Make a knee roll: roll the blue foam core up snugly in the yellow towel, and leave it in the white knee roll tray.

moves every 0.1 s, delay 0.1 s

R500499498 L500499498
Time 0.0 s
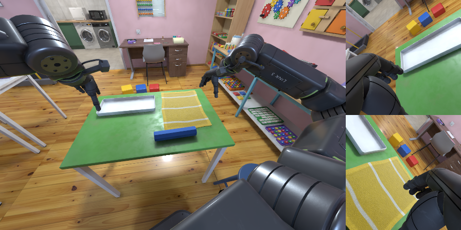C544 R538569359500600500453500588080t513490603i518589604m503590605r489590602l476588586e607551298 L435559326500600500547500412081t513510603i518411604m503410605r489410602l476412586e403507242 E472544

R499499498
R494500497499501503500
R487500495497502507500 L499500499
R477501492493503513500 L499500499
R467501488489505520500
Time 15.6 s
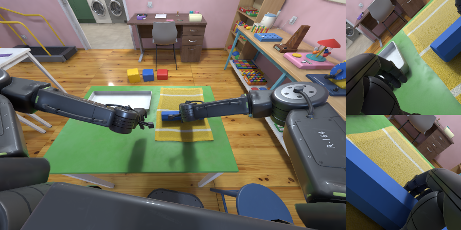C552 R511629349500599510495490599068t513499605i517580605m503579605r489580602l477583588e577554298 L464614326500600508501508400049t513492604i518430605m503429605r490429602l477427592e395541295 E508552

hold
R501488499 L505503497
R502469499m500499500r500498500l500499500 L512509493
R509460492t500505500i500495500m500495500r500494500l500495502e515473494 L520513490e525504522
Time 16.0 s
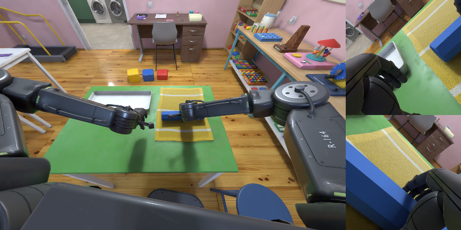C552 R511628348500599510495490599068t513499605i517580605m503579605r489580602l477580590e577554297 L464615326500600508501508400049t513492604i518430605m503429605r490429602l477427592e395541295 E508552

R519464481l500495502e525475489 L525514488
R532478467t500505500i500495500m500495500r500494500l499496501e537481482 L528514487
R542490457t500505500i500495500m500495500r500496500e545489476 L530514486e542502527
R545502451t500505500e546497473 L531514486e553492528
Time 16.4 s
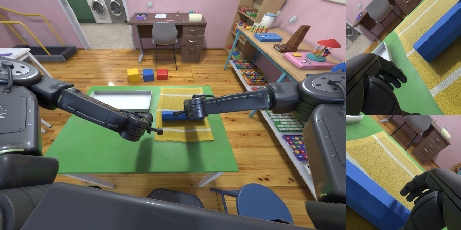C552 R518617342499599511495489599058t513504605i517574605m503574605r489573602l477573592e584546294 L472620322500600508501508400049t513492604i518430605m503429605r490429602l477427592e404542302 E508552

R543513448499501500500t500503500i500499500m500499500e543506472 L532515486e563486527
R537524446498502500500t500508500i500496500m500498500e536515475 L533516486e567484524
R532532445497503500500t500502500i500499500m500499500e529522477 L534516485e569488519
R523529455498503500500t500506500i500496500m500498500 L528512488e556493512
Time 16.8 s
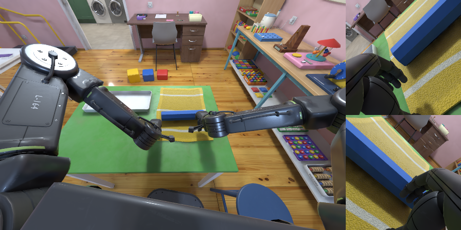C552 R531622325499600510497490599047t513510605i517570605m503571605r489572602l477573592e599547285 L483625318500600508501508400049t513492604i518430605m503429605r490429602l477427592e423540312 E508552

R513518472t500497500i500501500m500501500 L517507492e533496506
Rm500501500
hold
hold
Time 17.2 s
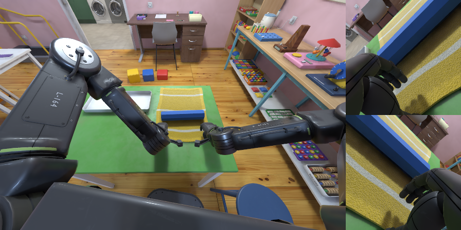C552 R536628316499600509499491600049t513509605i517570605m503571605r489572602l477573592e604553281 L488628316500600508501508400049t513492604i518430605m503429605r490429602l477427592e437538315 E508552

hold
hold
hold
hold
R498500500
